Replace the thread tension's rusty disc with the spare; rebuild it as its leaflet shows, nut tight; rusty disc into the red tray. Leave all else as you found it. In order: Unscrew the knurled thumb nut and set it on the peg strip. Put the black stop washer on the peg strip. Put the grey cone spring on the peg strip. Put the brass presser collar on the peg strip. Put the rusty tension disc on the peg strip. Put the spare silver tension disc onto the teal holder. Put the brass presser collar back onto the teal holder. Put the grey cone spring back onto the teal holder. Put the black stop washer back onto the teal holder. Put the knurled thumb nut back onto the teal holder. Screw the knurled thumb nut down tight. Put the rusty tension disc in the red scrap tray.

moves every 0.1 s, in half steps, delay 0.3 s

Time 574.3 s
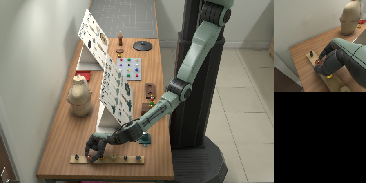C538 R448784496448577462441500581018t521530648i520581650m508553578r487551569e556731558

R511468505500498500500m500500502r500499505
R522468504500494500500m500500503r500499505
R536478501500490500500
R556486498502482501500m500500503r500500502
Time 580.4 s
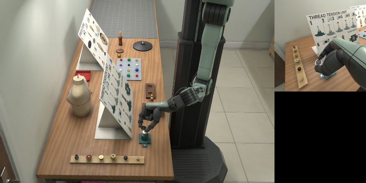C538 R513758521454579459433500575011t520534648i521576650m508553578r487551569e593752595

R504528515
R501518506503500500500t501506499i501494499
Rt500504499i500496499m500500501r500500501
R500500500i500497499m500499503r500499503
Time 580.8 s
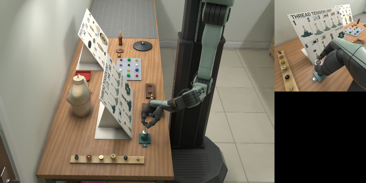C538 R515763530448579467447501585012t520533648i521576650m508554576r487551568e595752598

Ri500496499m500499504
Rm500499504r500499503
R499504502
R500508503
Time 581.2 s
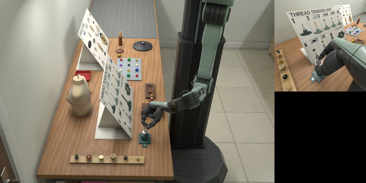C538 R515764531448579468447500585012t520533648i521576650m508553578r487551570e595752599

R500510503
R500508500
R500508500
R500510500
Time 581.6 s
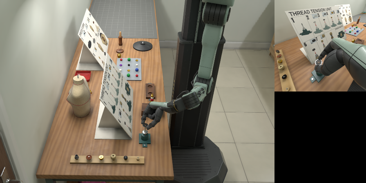C538 R515765531448579468447500585012t520534648i521576650m508552581r487550572e595752600

R500518500
R500526500
R502532501
R502530501
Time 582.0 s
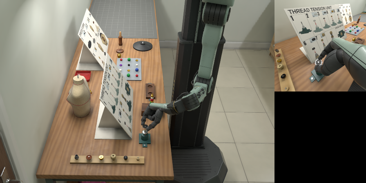C538 R515768531448579468447500585012t520534648i521576650m508552581r487550572e596752600

R500522500
R500514500
R500508500
hold
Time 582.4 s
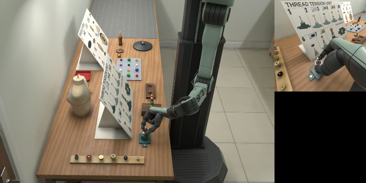C538 R515774531448579468447500585012t520533648i521576650m508552581r487550572e597752602

hold
Rt500502500i500498500
Rt499500500i500499500
Rt500499500i500501500
hold
Rt500499500i500501500
Rt500499500i500501500
Rt500497500i499503500
hold
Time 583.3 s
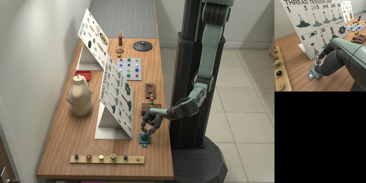C538 R515776531448579468447500585014t519532648i521578651m508553581r487550572e597752603

Rt500499500i499504499m500500503r500499504
Rt500501500i500502499m500500506r500499505
R503490502m500500506r500499505
R506472505m500499504r500499504
R510458507m500500503
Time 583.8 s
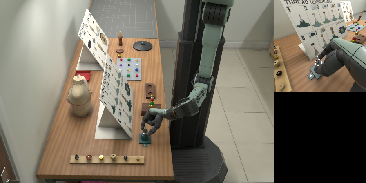C538 R515776531448579468447500585018t519530648i520581650m508552583r487549575e597752603

R513448507
R506452502
R494468495
R477488484499502502500
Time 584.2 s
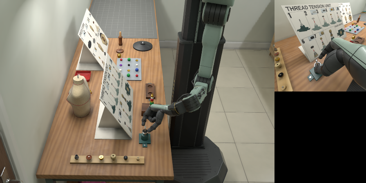C538 R517769532448579468447500585017t519531648i520582650m508552589r487548579e597752603

R459504471
R442514458499502502500
R430520450
R424522445499502502500
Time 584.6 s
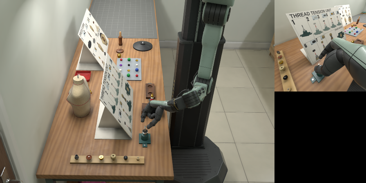C538 R514763530447579467448500585017t519531648i520582650m508552589r487548579e595752599

R424522445499504502500
R424522445
R422522444499502502500
R426520445498502503500
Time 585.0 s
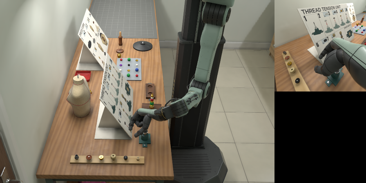C538 R498767519446578468449500586017t519531648i520582650m508552589r487548580e588750587

R430520447
R440518457
R456512468499500502500
R477506481
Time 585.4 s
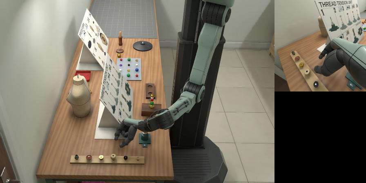C538 R481772507445577469451500587017t519531648i520582650m508552589r487548580e578745573

R490502493
hold
hold
hold
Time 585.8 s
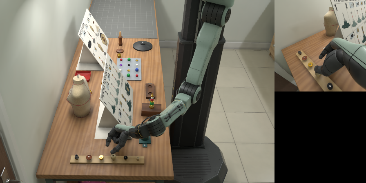C538 R473775501444577469451500587017t519531648i520582650m508552589r487548580e571741564

R485506489
R470510481
R462514478500502500500
R464520479
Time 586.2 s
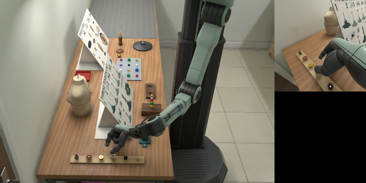C538 R472775500444577469451500587017t519531648i520582650m508552589r487548580e571741564

R473524486
R486528492
R495524496
R500516500
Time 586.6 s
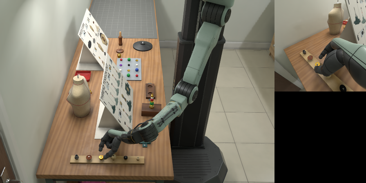C538 R464779496444577469452500588017t519531648i520582650m508552589r487548580e565736558

R500508500
hold
hold
Rt500501500
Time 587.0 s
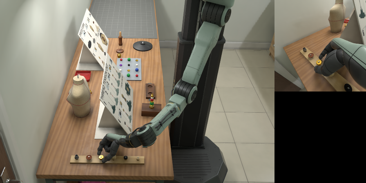C538 R463784495444577469452500588017t519531648i520582650m508552589r487548580e563734557

Rt500504500i500496500
Rt500504500
Rt500504500i500496500
Rt500504500i501496500
Ri501496500
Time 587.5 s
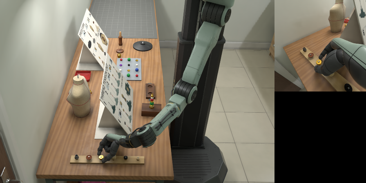C538 R463784495444577469452500588014t520533648i520580650m508552589r487548580e563734557

Rt500503500i501496500
Rt500501500i500499500
Rt500504499i500496499m500500499r500501499
Rt501508498i501493498m500499496r500500496
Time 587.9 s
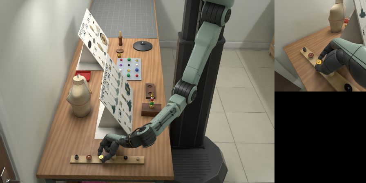C538 R463784495444577469452500588008t520537649i521576650m508552590r487548580e563734557

Rt501509497i501491497
Rt501510497i501490497m500500496r500500496
R500496500m500500496r500500497
R502484501i501491498m500500496r500500497
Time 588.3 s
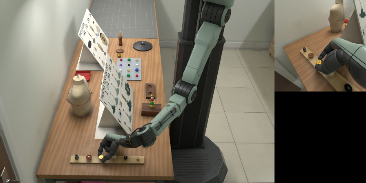C538 R463784495444577469452500588006t520538648i521575650m508552587r487548577e563734557

R503470502m500500496r500501497
R511466508
R524470518m500500496r500501497
R545474530500498500500
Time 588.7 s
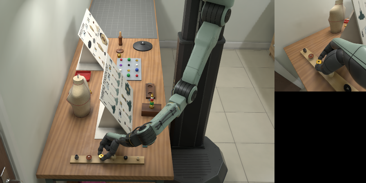C538 R463781495444577469452500588006t520538648i521575650m508552582r487548573e563734557

R561476542m500501497r500501497
R574476551500498500500
R579474554500498500500
R581474556500498500500t500509498m500501499r500501499
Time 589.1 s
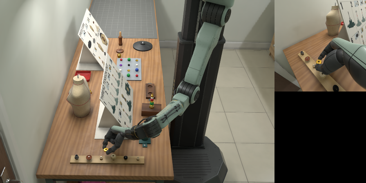C538 R471775500444577469451500587006t520538648i521575650m509552578r487550569e568739562

R581474556
R581474556500498500500
R581474556
R579474554502498501500
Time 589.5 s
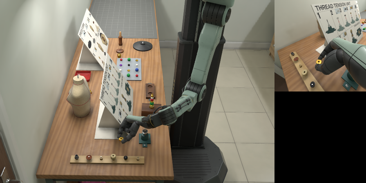C538 R488768512445577467449501586007t519538648i521575650m509554576r487551567e580747576

R576476552
R563484543
R544492532501500498500
R526510519
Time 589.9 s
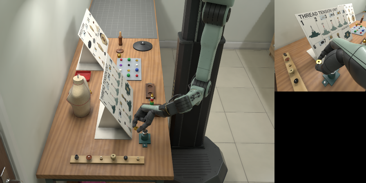C538 R506762525445576466448500585007t519538648i521575650m509554576r487551567e590751590

R513522507
R504516501
hold
hold
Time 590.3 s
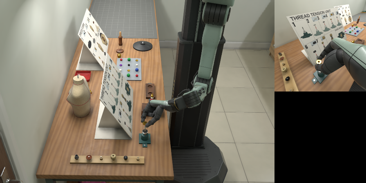C538 R515762531445577466448500585007t519538648i521575650m509554576r487551567e595752599

hold
R500506500
R500510500
R500510500
R500508500
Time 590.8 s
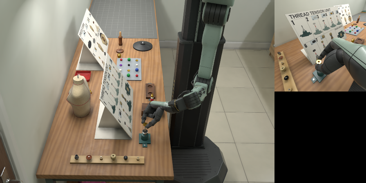C538 R515764531445577466448500585007t519538648i521575650m509554576r487551567e596752600

R500506500
R500508500
R500516500
R502524501
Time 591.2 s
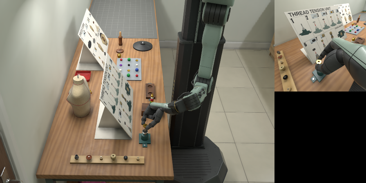C538 R515766531445577467448500585007t519538648i521575650m509554576r487551567e596752601

R502530501
R500528500
R500522500
R500512500
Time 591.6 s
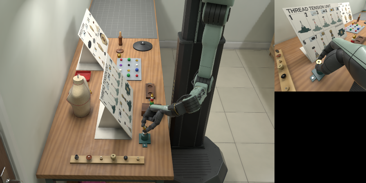C538 R515770531445577467448500585007t519538648i521575650m509554576r487551567e596752602

R500506500500498500500t502509498
hold
hold
hold
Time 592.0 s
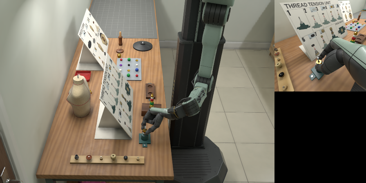C538 R515774531445577466448500585007t519538648i521575650m509554576r487551567e597752603

Rt500505499i500495499
Rt499500500i500499500
Rt500499500i500501500
hold
Rt500499500i500501500
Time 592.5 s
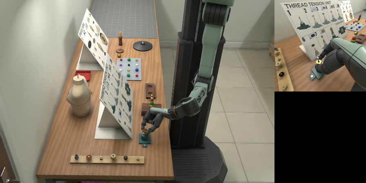C538 R515774531445577466447500585007t520538649i521575650m509554576r487551567e597752603

Ri500501500
Rt500497500i499503500
Ri499503500
Rt500497500
